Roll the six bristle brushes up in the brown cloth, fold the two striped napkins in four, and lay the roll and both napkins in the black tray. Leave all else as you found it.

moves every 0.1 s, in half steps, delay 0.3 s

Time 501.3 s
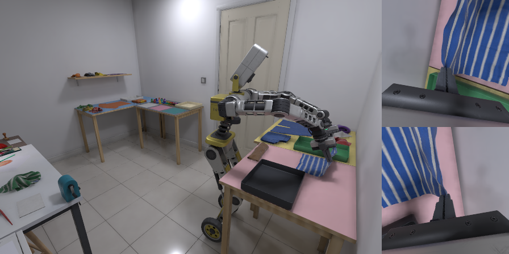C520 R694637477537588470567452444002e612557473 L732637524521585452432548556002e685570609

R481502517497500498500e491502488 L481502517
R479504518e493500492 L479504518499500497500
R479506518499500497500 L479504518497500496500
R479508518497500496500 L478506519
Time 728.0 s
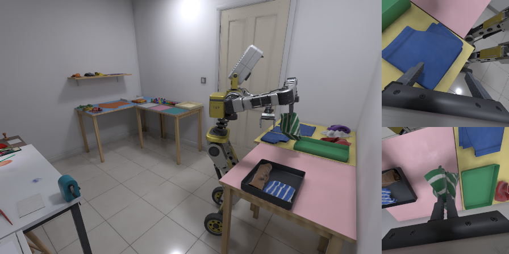C520 R673591555511599491563500577008e629548500 L672646639485584447404500527100e625578709

hold
hold
hold
hold
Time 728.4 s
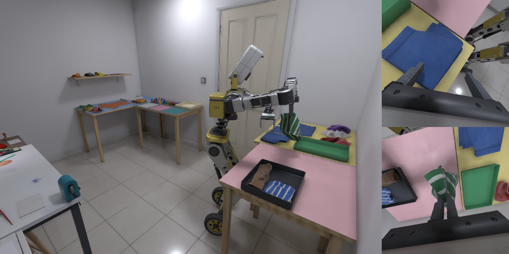C520 R673591555511599491563500577008e629548500 L672646639485584447404500527100e625578709

hold
hold
hold
hold
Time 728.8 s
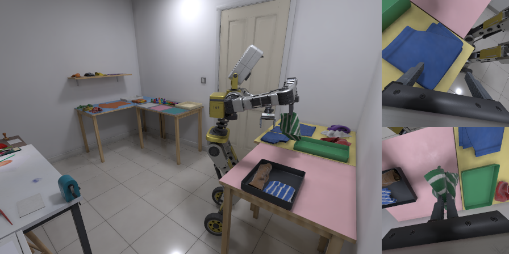C520 R673591555511599491563500577008e629548500 L672646639485584447404500527100e625578709

hold
R496522503
R492546502
R489556499
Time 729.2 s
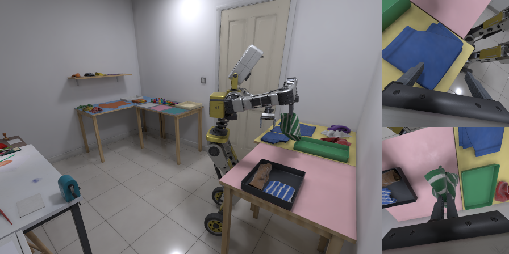C520 R673591555511599491563500577008e629548500 L672646639485584447404500527100e625578709

R487554495
R484552491503502499500
R484550488505500498500
R480550482507500499500
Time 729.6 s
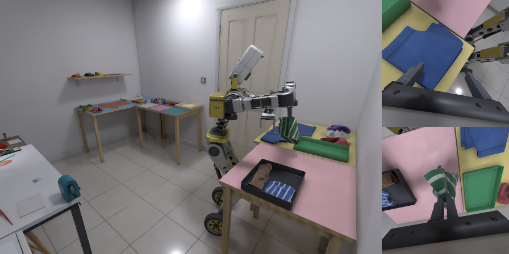C520 R671601555511599491563500577008e629554497 L672646639485584447404500527100e625578709

R476550477507500499500e478524462
R474550476507498499500
R474548476505498498500
R474548476505500498500
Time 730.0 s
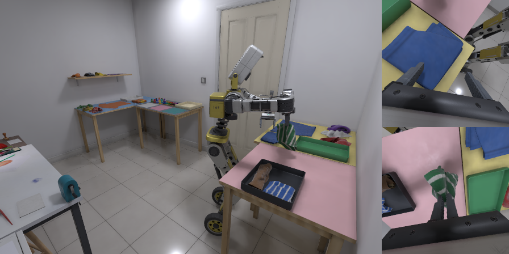C520 R667612552512599495564496577008e625560490 L672646639485584447404500527100e625578709

R477548476507500499500
R477548476508500498500
R477546476506500497500
R475546475505500498500
